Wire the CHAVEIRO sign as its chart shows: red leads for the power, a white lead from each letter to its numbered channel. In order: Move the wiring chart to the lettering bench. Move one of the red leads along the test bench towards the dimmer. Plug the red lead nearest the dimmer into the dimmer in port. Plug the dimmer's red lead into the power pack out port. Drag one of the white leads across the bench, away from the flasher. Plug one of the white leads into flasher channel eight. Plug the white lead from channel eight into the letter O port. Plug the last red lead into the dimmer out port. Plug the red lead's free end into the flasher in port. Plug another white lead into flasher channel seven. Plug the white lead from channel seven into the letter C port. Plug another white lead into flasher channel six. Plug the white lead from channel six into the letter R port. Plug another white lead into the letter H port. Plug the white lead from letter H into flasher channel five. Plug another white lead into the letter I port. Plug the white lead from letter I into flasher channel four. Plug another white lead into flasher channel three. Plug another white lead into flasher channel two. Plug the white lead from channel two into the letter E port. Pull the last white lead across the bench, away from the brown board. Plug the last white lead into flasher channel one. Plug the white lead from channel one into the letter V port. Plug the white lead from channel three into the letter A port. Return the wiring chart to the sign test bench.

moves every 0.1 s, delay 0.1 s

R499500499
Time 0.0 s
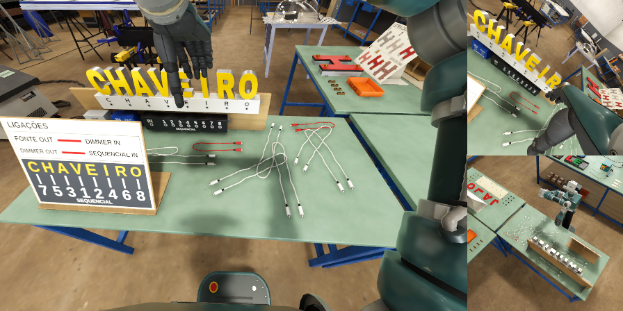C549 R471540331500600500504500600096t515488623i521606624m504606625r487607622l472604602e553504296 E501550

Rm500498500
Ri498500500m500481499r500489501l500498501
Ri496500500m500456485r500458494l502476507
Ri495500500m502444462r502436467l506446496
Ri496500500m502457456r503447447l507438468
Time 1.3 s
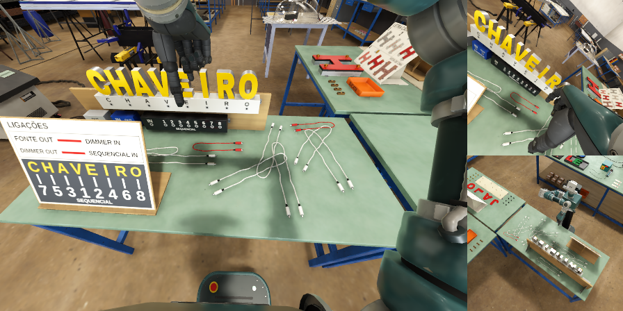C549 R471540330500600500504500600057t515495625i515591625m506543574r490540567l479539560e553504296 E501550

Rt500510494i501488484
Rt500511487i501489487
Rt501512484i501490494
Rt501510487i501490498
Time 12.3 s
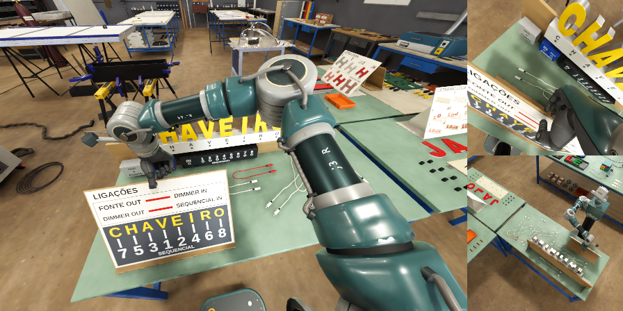C545 R436607321508586449485552584008t517529607i518561608m506544574r490540566l479539560e518534320 E489546

Rt500504500i501495500
Rt500503500i501495500
Rt500503500i501495500
Rt500503500i500495500
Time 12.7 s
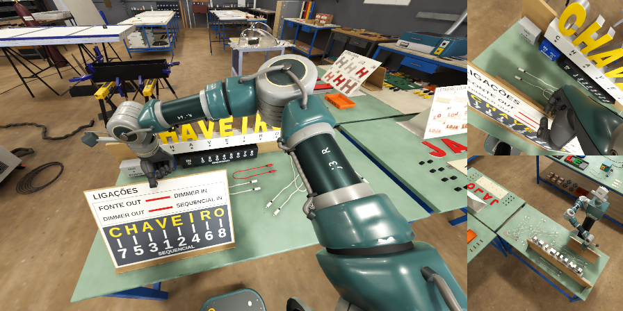C545 R436607321508586449485552584001t517534607i519555608m506544574r490540566l479539560e518534320 E489546

Rt500504500
Rt500501499i500499499
Rt501506496i502493495m500500499r500500499l500500499
Rt502513491i503486489m500500497r500500497l500500497
Rt503520486i504480484l501500497
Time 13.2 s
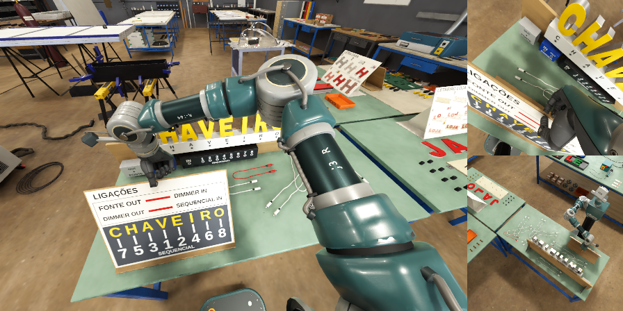C545 R436607321508586449485552584000t517536606i519553608m506544574r490540566l479539560e518534320 E489546

Rm500500497r500500497
Rt503521487i504480484m500500497r500500497l501501497
Rm500500497
Rm500500497r500500497
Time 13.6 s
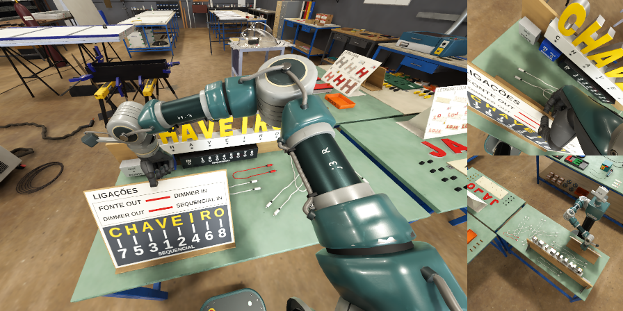C545 R436607321508586449485551584000t517537606i519552608m506544570r490540563l479539556e519534320 E489546

Ri505479483m500500497r500500497l500500498
hold
Rm500500497r500501497l500500498
hold
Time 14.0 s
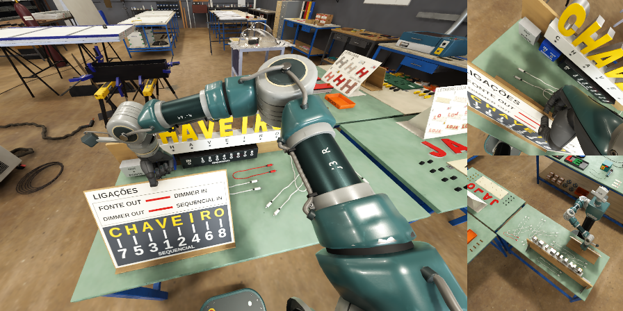C545 R436607321508586449485551584000t517537606i519552609m506544567r490540559l479540554e519534320 E489546

hold
Rm500501498r500501499l500501499
hold
hold
Rr499501499l500501499
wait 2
R503494489504500500500
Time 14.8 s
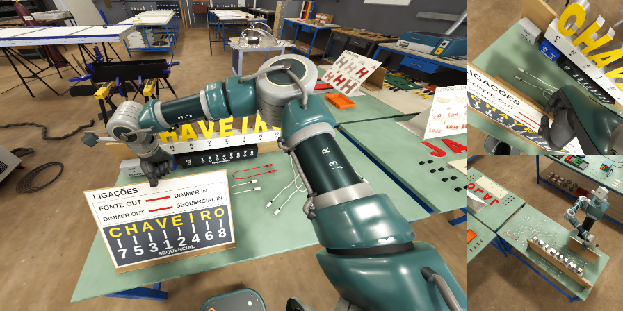C545 R436607321508586449485551585000t517537606i519552609m506545563r490542556l478542551e519534320 E489546

R505489479509500501500
R505484473511500502500
R505483472511500502500
R504481474511500502500e500472487
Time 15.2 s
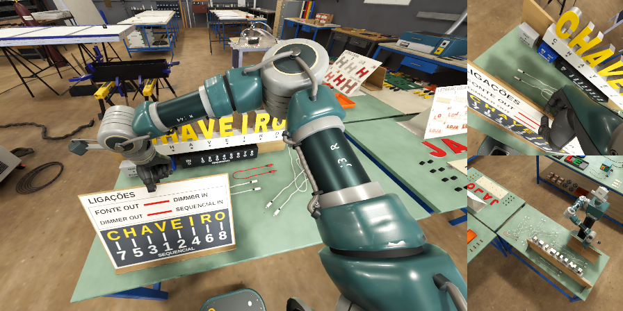C545 R437603314507591459484542589000t517537606i519552609m506545563r490542556l478542551e520527318 E489546

R504476475510500502500
R504473476509500502500
R504473477509500502500
R504473479508500501500
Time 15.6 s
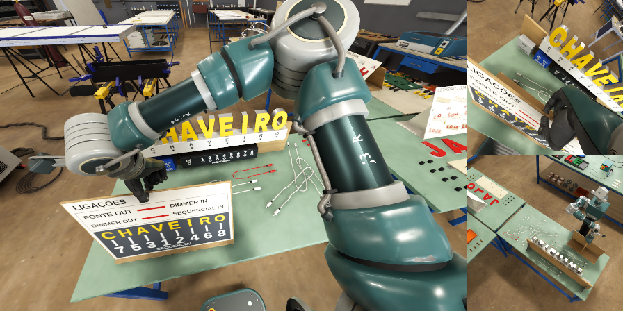C545 R439594304504596473483527595000t517536607i519552609m506545563r490542556l478542551e520515312 E489546

R503472482506500500500
R501472489503499500500
R501472496
R500474500
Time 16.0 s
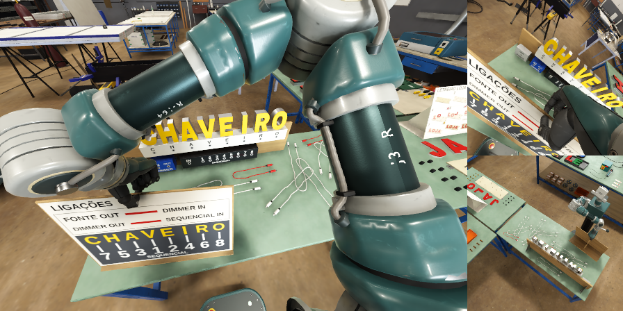C545 R440584298503598483483517597000t517537607i519552609m506545563r490542556l478542551e520507307 E489546

R500477500
R500485499
hold
hold
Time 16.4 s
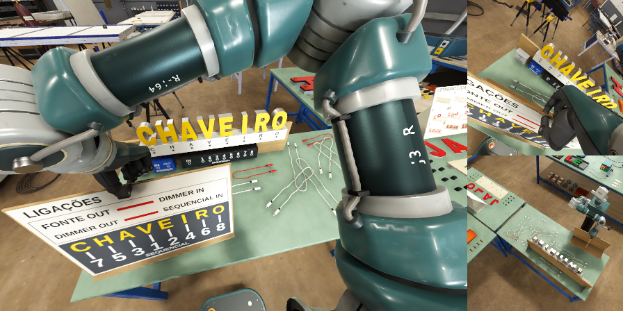C545 R440575298503598483482517597000t517537607i519552609m506545563r490542556l478542551e522504305 E489546

hold
hold
hold
R499498499
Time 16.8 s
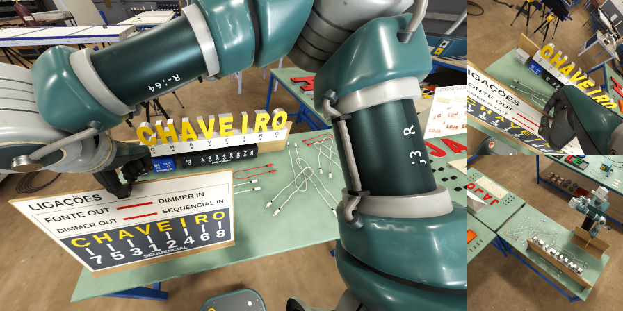C545 R440575298503598483482518597000t517537607i519552609m506545563r490542556l478542551e522504305 E489546

hold
hold
hold
B500498500
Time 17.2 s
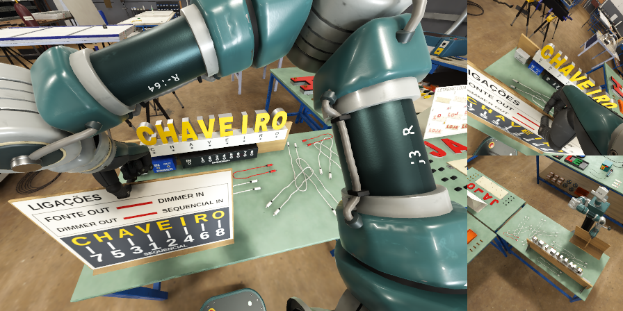C545 R440575298503598483482518597000t517537607i519552609m506545563r490542556l478542551e522504305 E489546

B500494500
Ri506479481r500501499 B500489500
B500483500
B500477500
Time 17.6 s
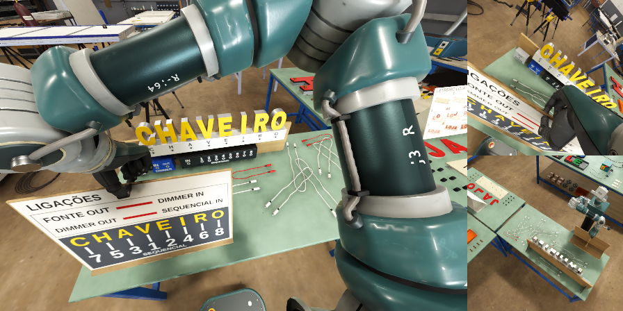C545 R440575298503598483482518597000t517537607i519552609m506545563r490542556l478542551e523504305 E489546

B500472500
R502498499 B500467501
B501463501
B501458501
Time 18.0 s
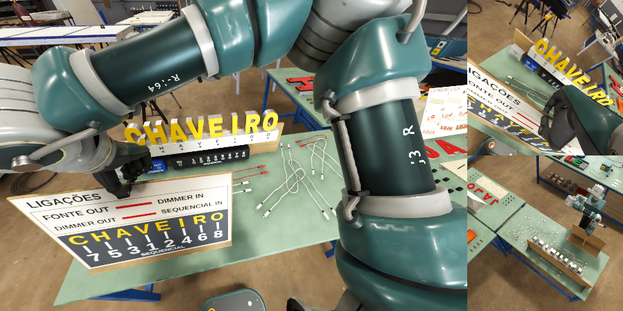C545 R440575298503598483482518597000t517537607i519552609m506545563r490543556l478542551e523504305 E489546

B500454500
B500450500
B500448500
B500445501
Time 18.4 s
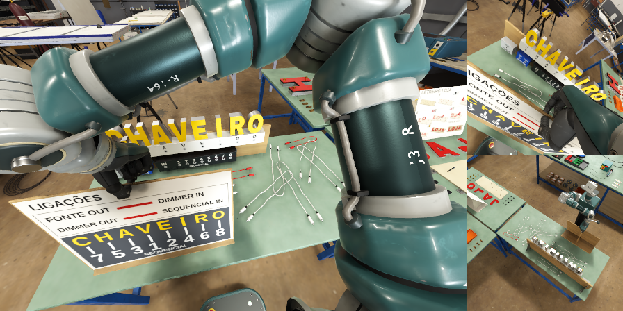C545 R440575298503598483482518597000t517537607i519552609m506545563r490543556l478542551e522504305 E489546

B500443501
B501441501
B501440501
B500439501
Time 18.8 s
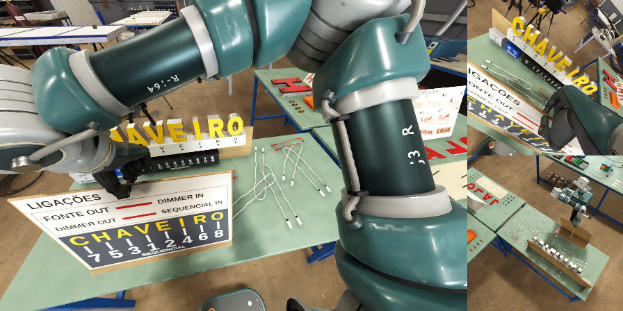C545 R440575298503598483482518597000t517537607i519552609m506545563r490543556l478542551e522504305 E489546

B500439501
B500440500
B500442500
B500444501
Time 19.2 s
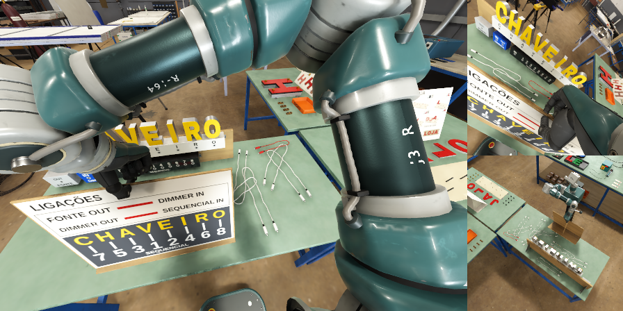C545 R440575298503598483482518597000t517537607i519552609m506545563r490543556l478542551e522504305 E489546

B501445501
B501448501
B501451501
B500455501
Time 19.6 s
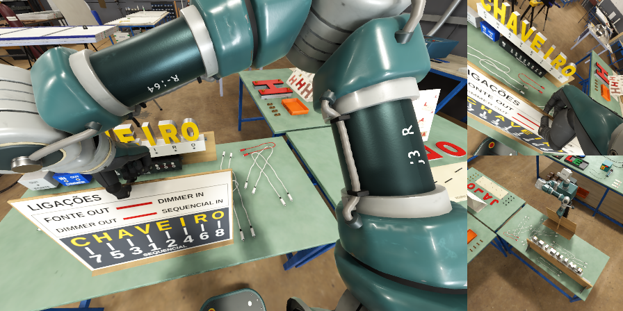C545 R440575298503598483482518597000t517537607i519552609m506545563r490543556l478542551e522504305 E489546

B500459500
B500464500
B500469500
B500474501
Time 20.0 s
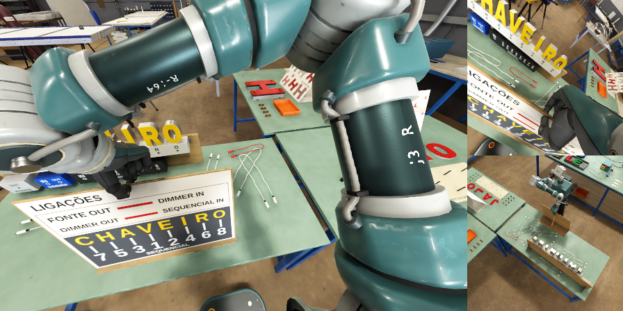C545 R440575298503598483482518597000t517537607i519552609m506545563r490543556l478542551e521504305 E489546

B500479500
B500484500
B500490500
hold
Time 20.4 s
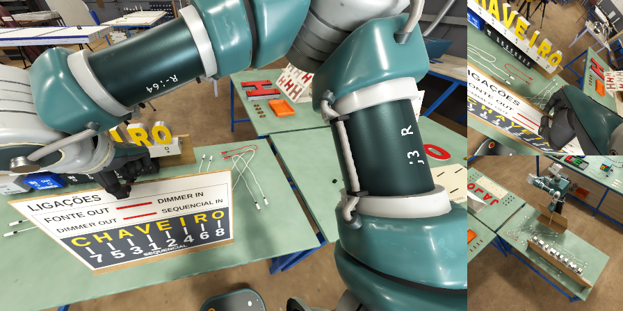C545 R440575298503598483482518597000t517537607i519552609m506545563r490543556l478542551e521504305 E489546

hold
hold
hold
Rt504520487i506479480
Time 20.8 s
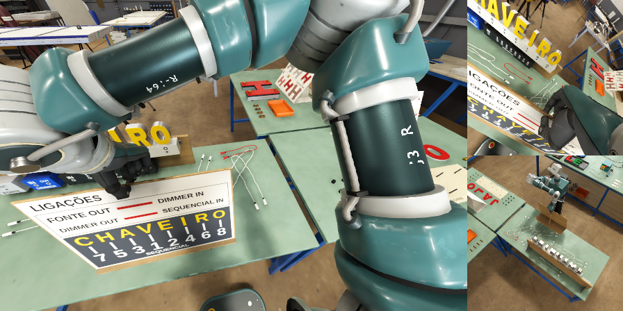C545 R440575298503598483482518597000t517537607i519552609m506545563r490543556l478542551e522504305 E489546

hold
hold
hold
R512498504500505500500
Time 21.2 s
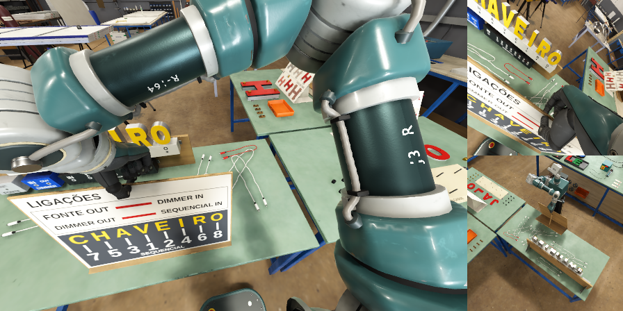C545 R440575298503598483482518597000t517537607i519552609m506545563r490543556l478542551e522504305 E489546

R525497510500511500500
R533497513500513500500
R535497514500513500500
R535497514500513499500
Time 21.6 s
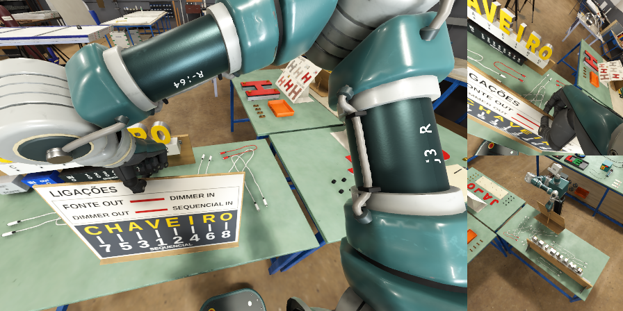C545 R449575302500598482495517598000t517537607i519552609m506545563r490543556l478542551e529504305 E489546

R535497514500513499500e530499498
R534498514500512499500e531499497
R534498514500511500500e532501497
R535497514500512500500
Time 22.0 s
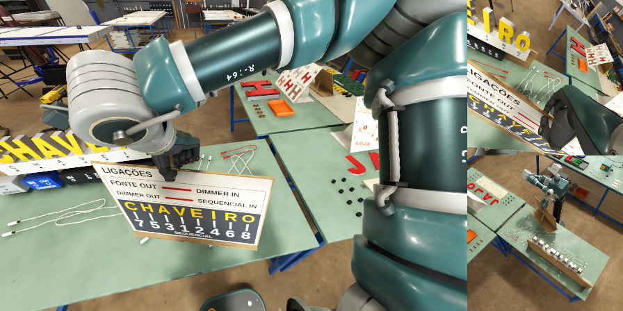C545 R464575308497598483513518598000t517537607i519552609m506545563r490543556l478542551e543503304 E489546

R535497514500512499500
R534497514500511499500
R534498514500511499500
R534498514500511500500e532507492
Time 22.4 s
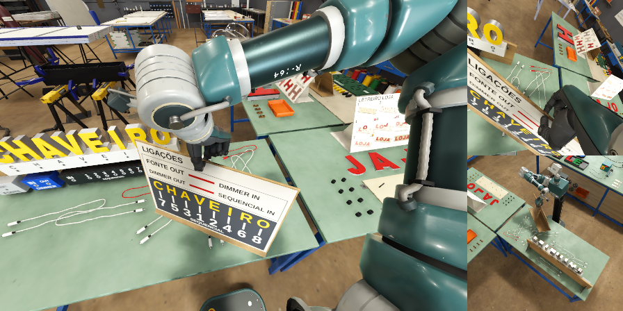C545 R479575315494598483530518594000t518536607i519552609m506545563r490543556l478542551e556506303 E489546

R535498514500511499500e531507491
R535497514500511499500e530509491
R534497515500511500500e530510491
R534497515500510500500e529511490
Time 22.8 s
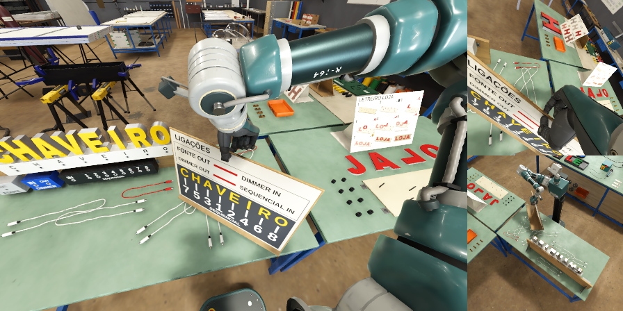C545 R495575321492598484545518587000t518536607i519552609m506545563r490543556l478542551e569509299 E489546

R534498514500510499500e527512490
R534498514500511499500e526513489
R534497515501511500500e525514489
R534497514501511500500e524513488
